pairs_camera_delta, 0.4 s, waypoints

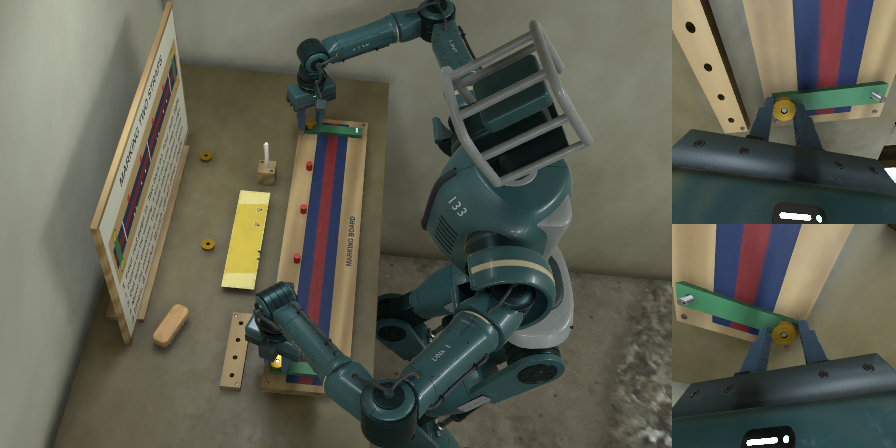R -63 -253 2008, -5 62 78, -88 35 -33, 38. L -115 269 1590, -5 62 78, 91 35 -22, 27. Base. Camera 2262, 5 -62 -78

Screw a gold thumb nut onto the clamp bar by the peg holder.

R: position x=+0 y=+0 z=+1 rotation rx=+2.6 ry=-32.5 rz=-40.8 | L: position x=+0 y=-1 z=+0 rotation rx=-2.4 ry=+32.8 rz=+40.9 grip=-11 | base forward=+0 left=+0 turn_left=+0.0
